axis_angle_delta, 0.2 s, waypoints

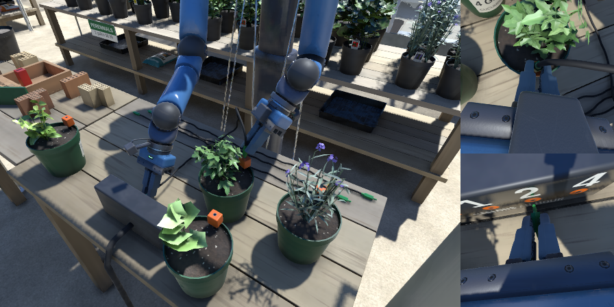R 626 -3 60, 50 0 -87, 0 -100 0, 11. L 441 212 196, 54 -31 -78, -51 -86 -1, 11. Base. Camera 946 491 669, -63 -42 -65, -56 83 0

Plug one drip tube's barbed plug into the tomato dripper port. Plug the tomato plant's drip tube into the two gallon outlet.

right position: 0.1 0.0 -0.1; rotation: -0.28 0.95 -0.12 0.1; gripper: 0.0
left position: 0.0 0.0 -0.8; rotation: 0.19 0.98 0.03 0.6; gripper: 0.0
base: 0.0 0.0 0.0
